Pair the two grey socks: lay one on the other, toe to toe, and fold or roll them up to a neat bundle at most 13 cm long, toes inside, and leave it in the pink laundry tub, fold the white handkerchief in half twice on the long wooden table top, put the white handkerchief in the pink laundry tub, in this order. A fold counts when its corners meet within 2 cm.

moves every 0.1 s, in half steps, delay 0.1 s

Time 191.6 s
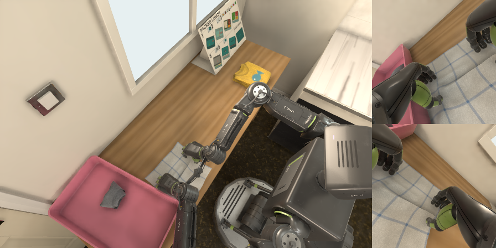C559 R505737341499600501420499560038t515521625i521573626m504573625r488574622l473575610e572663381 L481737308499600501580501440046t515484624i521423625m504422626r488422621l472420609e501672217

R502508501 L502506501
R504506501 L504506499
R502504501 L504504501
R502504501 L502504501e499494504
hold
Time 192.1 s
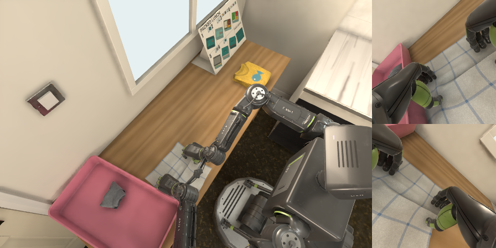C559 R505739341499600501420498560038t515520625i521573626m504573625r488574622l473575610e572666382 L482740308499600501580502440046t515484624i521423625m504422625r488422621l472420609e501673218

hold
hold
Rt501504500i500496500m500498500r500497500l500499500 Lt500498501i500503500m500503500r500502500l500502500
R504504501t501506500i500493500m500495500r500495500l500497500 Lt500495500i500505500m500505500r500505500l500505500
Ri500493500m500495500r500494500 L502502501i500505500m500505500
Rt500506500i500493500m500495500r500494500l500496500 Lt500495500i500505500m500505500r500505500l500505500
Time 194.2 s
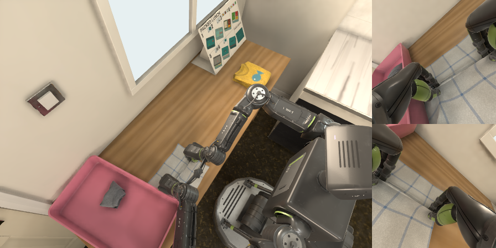C559 R505739341499600501420498560000t514535625i521549625m504550626r487547621l472549609e572666382 L482739308499600501580501440001t515467626i521451625m504451626r488449622l473447609e501672218

Lt502482494i499506498m501504498
Rt504532486 Lt503472489i498513495m501507497
Lt504467485i498517493m501509495
hold
Ri498484492 L501504498m501509495
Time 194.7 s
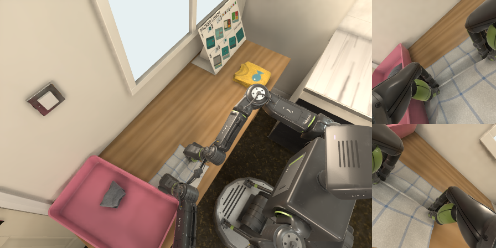C559 R505739340499600501420498560000t514538625i521548625m504551626r487547621l472549609e572667382 L482739308499600501580502440000t514464625i519451625m504452626r488453622l473451609e501672218

hold
hold
hold
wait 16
R503496503 L504494501
R507486506499500498500 L505482504
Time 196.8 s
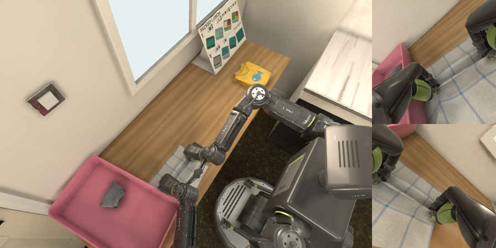C559 R505739340499600501420498560000t514539625i520550625m504551626r487547621l472549609e572667382 L482739308499600501580501440000t515464625i521451625m504452626r488453622l473451609e501672218

R508476509 L507470506499500498500t503469486i498516493
R511468512 L512464510t502477491i498511495m500506497
R514468515500500500500 L513464512t502478492
R514472515 L513468514t502481494i500509497m500505498
R511480512 L509478511t502478492i500511496m501506497
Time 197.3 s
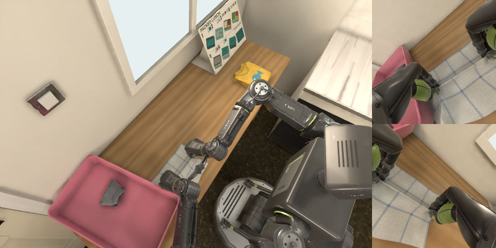C559 R507732343500600500420500560000t514539625i520551626m504551626r487547621l472549609e574663385 L484732311500600500580500440000t515464625i519450625m503452626r488453622l473451609e500670220

Lt503476491i500513495m501507496
Lt502478492i499512495
Lt502475490i499513495
R502498501 Lt502471488i498515493m502508495
Lt503468486i497516493m502509495
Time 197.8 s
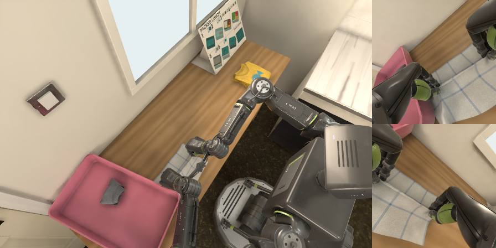C559 R508731344500600500420500560000t514539625i520551626m504551626r487547621l472549609e576662386 L484731312500600500580500440000t516464625i523451625m503452626r488453622l474451609e500669221

Lt503468485i497517492
hold
hold
Lt503469486
R501504496 L499504496t501477491i497513495m502506497
R496510493 L496510493t500483494i498510496m502505497
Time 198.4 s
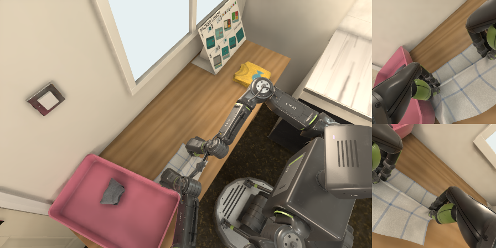C559 R508731344500600500420500560000t514539625i520551626m504551626r487547621l472549609e576662386 L484731312500600500580500440000t516463625i523450626m502452626r488453622l474451609e500669221

R495514490 L495514490t501482494
R495514490 L495514490t501479492i498512495m502507497
R497514491 L495514490t501476490i497513494m501508496
R496512493 L495514490t501478492i497512495
R496512493 L495514490t502476490i498514494
